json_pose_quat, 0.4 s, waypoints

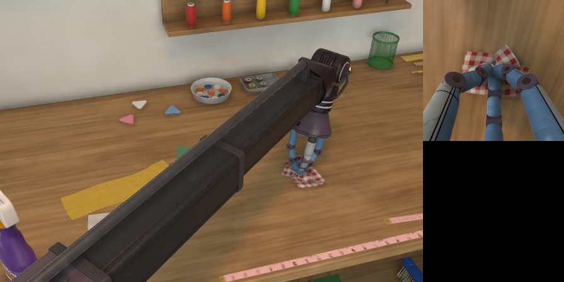R 969 -102 823, -27 5 -96, 87 43 -22, 0, tips 0 -8 148, 6 4 149, -6 5 148. Camera 84 -362 1580, 69 39 -60, 49 -87 0
{"arm": {"position": [0.969, -0.102, 0.823], "rotation": [0.130, -0.530, -0.836, 0.051], "gripper": 0.000, "thumb": [0.000, -0.008, 0.148], "index": [0.006, 0.004, 0.149], "middle": [-0.006, 0.005, 0.148]}}

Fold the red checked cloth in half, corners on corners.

{"arm": {"position": [0.978, -0.102, 0.822], "rotation": [0.078, -0.531, -0.838, 0.100], "gripper": 0.052, "thumb": [0.000, 0.026, 0.122], "index": [-0.034, -0.020, 0.107], "middle": [0.032, -0.019, 0.108]}}
